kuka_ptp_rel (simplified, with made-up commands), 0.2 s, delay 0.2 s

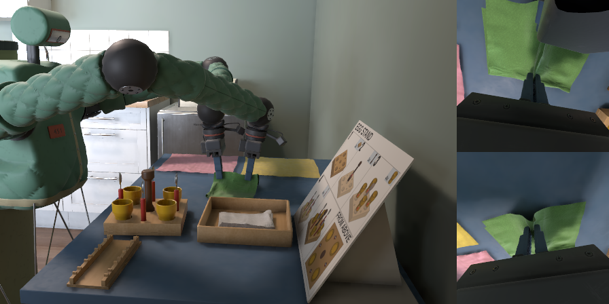R joints 110 19 -114 92 -64 76 58, 774 38 45, -14 -1 -99, 11 -99 0, 8. L joints 107 32 -106 116 91 -77 90, 682 28 45, 14 2 -99, 12 -99 0, 3. Torso joints 463. Base. Camera 994 -1276 419, -21 95 -22, 98 22 2

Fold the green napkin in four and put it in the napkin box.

R: PTP_REL {A1 1.07, A2 0.08, A3 0.67, A4 -0.43, A5 0.99, A6 1.29, A7 -0.35}
R: GRIP(6.5)
L: PTP_REL {A1 1.48, A2 0.10, A3 0.59, A4 -0.29, A5 1.83, A6 -0.72, A7 -0.64}
L: GRIP(0.4)
